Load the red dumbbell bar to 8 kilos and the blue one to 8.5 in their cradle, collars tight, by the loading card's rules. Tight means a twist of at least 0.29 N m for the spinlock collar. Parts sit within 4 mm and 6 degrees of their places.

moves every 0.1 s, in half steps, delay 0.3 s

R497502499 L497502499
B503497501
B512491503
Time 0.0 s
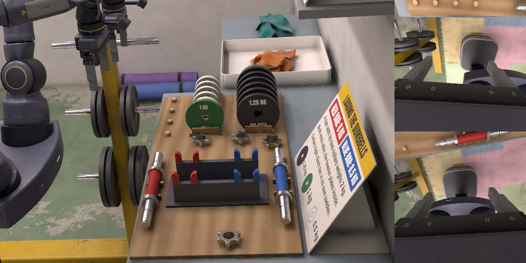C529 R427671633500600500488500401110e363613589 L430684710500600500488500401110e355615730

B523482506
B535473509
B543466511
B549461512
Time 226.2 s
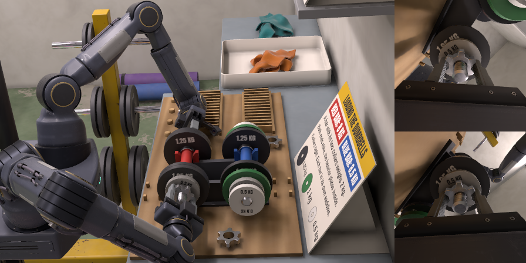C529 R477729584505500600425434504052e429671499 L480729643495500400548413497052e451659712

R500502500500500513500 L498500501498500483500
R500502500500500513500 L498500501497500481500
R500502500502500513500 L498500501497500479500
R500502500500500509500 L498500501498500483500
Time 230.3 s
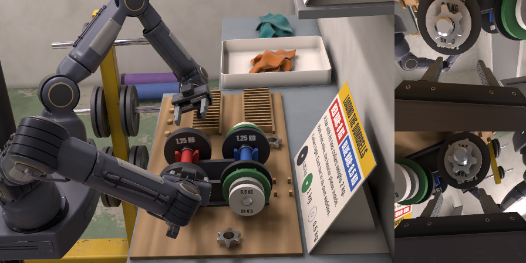C529 R484712575504540592403479513070e419646507 L484710648495510401595470492070e443643706

R540516467429494497500 L592508528567506487500e518484438
R539520465430492499500 L592510528569506486500
R539522465430492499500 L591516531568506489500
R538534464430492499500 L591518531568508489500
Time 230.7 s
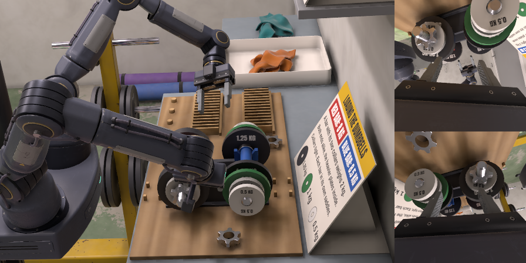C529 R491714569503575566402488518070e421634521 L499708653494548412592470477070e440635696

R537550466435494499500e553510559 L590524534569508491500
R526574476453496501500 L590528534569508491500
R514590484471496501500 L590534534570510493500
R503582492 L577554529561510492500
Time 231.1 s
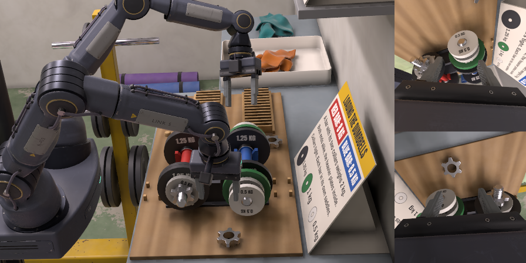C529 R501719561501598518401499515070e428631534 L521710660495586449588479457070e448636683

R497560499 L560578522548508494500
R496532500 L532596515528504498500
L510598506
L495584504502500499500
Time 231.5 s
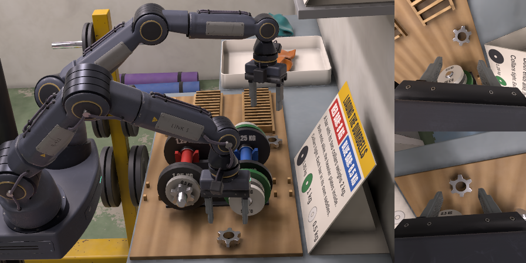C529 R504735558501600500401501514070e438636540 L538718667499600492584497447070e460649668

L494560501
L496532500
L497514499
hold
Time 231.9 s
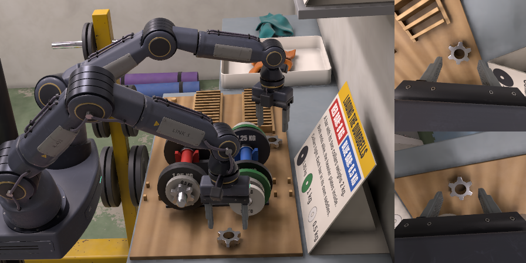C529 R504737558501600500401501514070e439637540 L541735668499600500584501446070e465658664

hold
R499516503 L497522504500502500500
R499530503 L498544505500504500500
R501542502499500503500 L497556504500504500500
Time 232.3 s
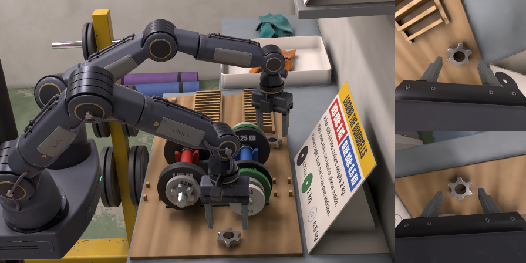C529 R504737558501600500401501514070e439637540 L541738668499600500584500446070e465659664

R500544500 L496548502
R498542501 L496530500
R496534500
R497518499
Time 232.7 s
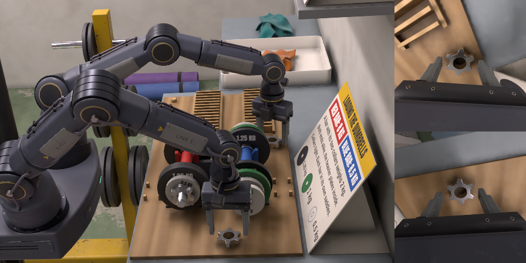C529 R504743559500600500401500513070e442640540 L541746668499600500583501444070e467662664

L498500501
hold
R498500501500500500474 L498502501500500500474
hold
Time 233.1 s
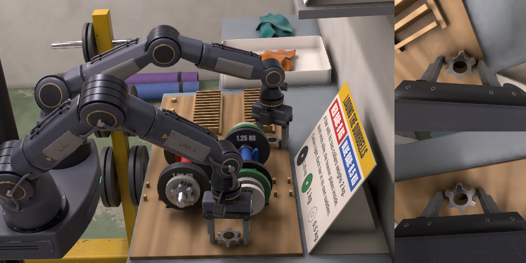C529 R504749558500600500401500513070e445643541 L541749668499600500583500444070e467664664

hold
hold
hold
hold
hold
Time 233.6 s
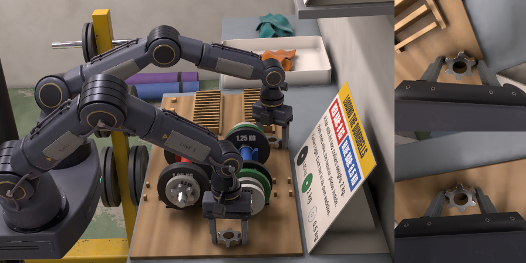C529 R504749558500600500401500513061e445643541 L541749668499600500583500444070e467664664

hold
R498502501500500500490
hold
L496500497
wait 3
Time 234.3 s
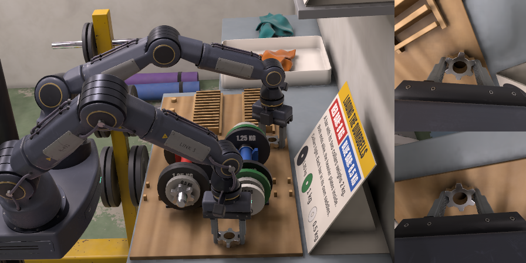C529 R504749559500600500401500514052e445643541 L541749669499600500583501444053e467664664

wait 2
R498468501 L498468501
R500436500502500499500 L497434499497498499500
R504416498513494496500 L489414501487492500500
R506426495529486495500e461488448 L477424502472484507500
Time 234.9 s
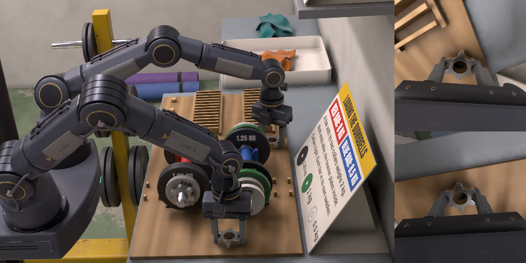C529 R504748559500600500401500514052e445643541 L541748668499600500583501444053e467664664

R515444490545480491500e468514422 L469444504456476510500
R520464490557474490500 L463462502444470512500
R521474492566472485500 L458476501436466516500
R519478497567476483500 L461478497435470518500
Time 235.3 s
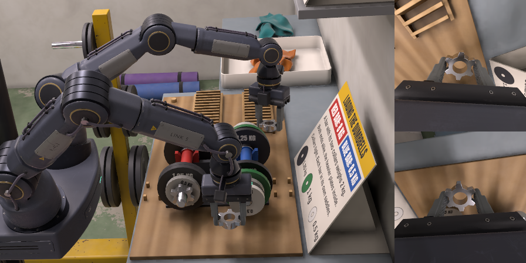C529 R505734558502600509400501509052e438638536 L539734668498600491586497449053e464656668

R518480500569480482500 L463480492433474522500
R519482506568482480500 L465480488431478523500
R516484510570486479500 L466486485430482525500
R515484513570488479500 L468486485430484525500
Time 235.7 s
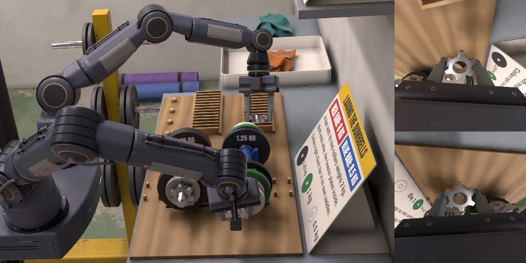C529 R510727557505583555401512492052e435647519 L531727668495584446596489474053e461654684

R513484509567490478500 L471486485430486525500
R512488512565490479500 L472488485432486524500
R508508521563492483500e521626488 L477506476436490520500e507564532
R507528532556494486500e523624502 L481526467445494516500
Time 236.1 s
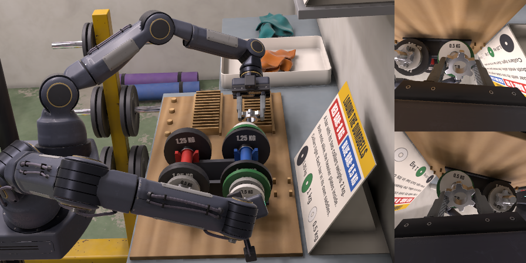C529 R514724559507546588405530492052e435667506 L525724665492547412599498490053e460662698

R505536538539498492500e519590511 L490536461461496508500
R501528538521500497500e514554511 L493528463477498502500
R497514526e510522506 L493516477
R497504508503500501500e504502505 L496506493
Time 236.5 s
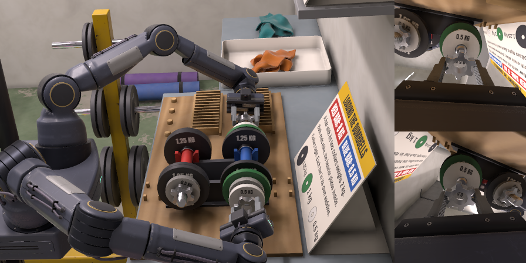C529 R516726563506506600409542503052e439691502 L521726659494507400599509495053e461675706

Re506500504
L498500501500500500490
hold
R498500501
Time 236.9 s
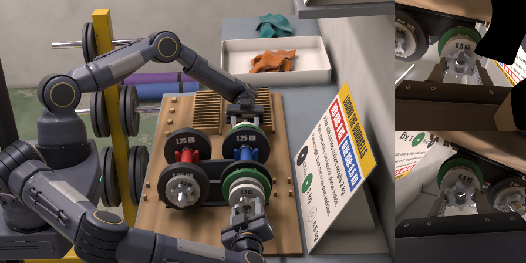C529 R516729567506500600409542505052e441699504 L520729655495500400600509495052e462681706

R498500505 L501500497
R498500510499498498500 L501500493
R497498512 L499500489
R497500512 L498500487
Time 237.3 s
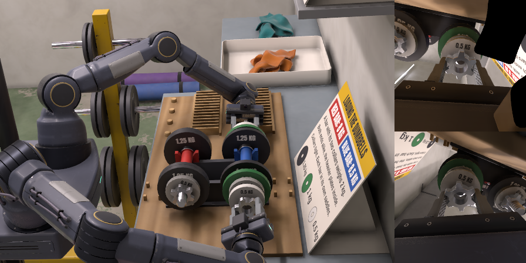C529 R516729567506500600409542505052e441699504 L520729655495500400599509495052e462681706

R497500512 L498500487
R497500512 L497500488
R499500512 L497500488
R499500512 L497500488
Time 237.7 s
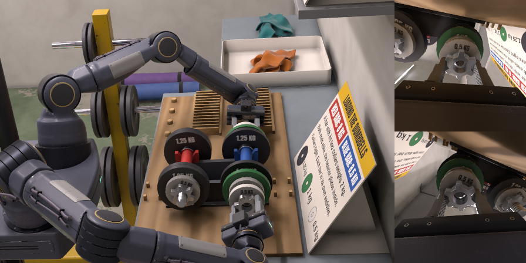C529 R516729570505500600410543504052e441699504 L521729653495500400600509495052e463681705

R498500514 L497500486
R499500512 L497500488
hold
hold
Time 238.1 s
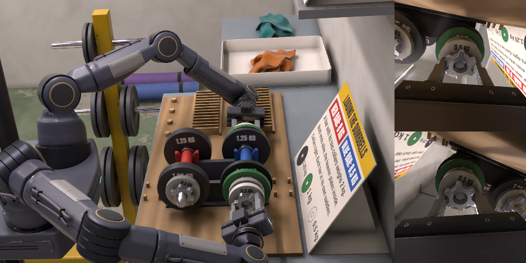C529 R516729572505500600410543504052e442698505 L521729651495500400599509495052e463680704

R496500502
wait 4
R497500504501500511500 L500502496499500489500
R497500504502500541500 L499502494498500459500
R496500506503500570500 L499502494495500431500
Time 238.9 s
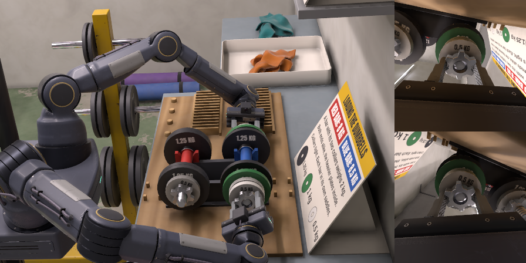C529 R516729573505500600410543504052e442698505 L520729650495500400599509495052e463680704

R496500506505500582500 L498502496495500418500
R496500506505500587500 L498502496495498413500
R497500504503500588500 L498502496494500411500
R497500504505500587500 L499502494495500413500
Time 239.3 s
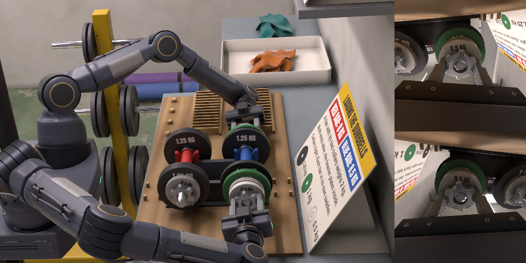C529 R516729573505500600402518505052e443696506 L520729650495500400598483495052e463680705

R497500504504500589500 L499502494494498411500
R498500505503500588500 L500502496495498413500
R496500506504500585500 L498502496495498413500
R497500504503500588500 L500502496494498411500
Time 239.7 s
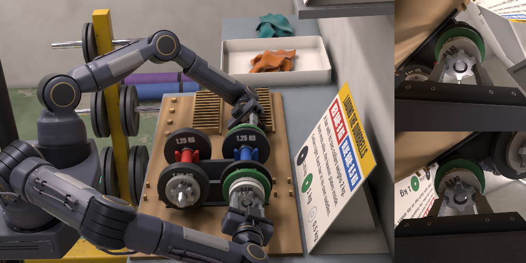C529 R516729574505500600413452504052e445692508 L520729650495500400566425496052e462681707

R497500504502500586500 L499502494495498413500
R497500504502500577500 L499502494496498424500
R497500504501498547500 L498502496497498453500
hold
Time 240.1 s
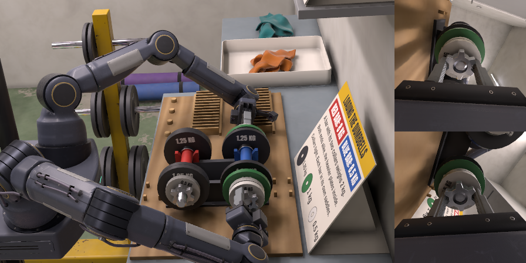C529 R516729574505500600456410502052e446688510 L520729649494500400511401500052e461683710

hold
L498500501500500500500
hold
hold
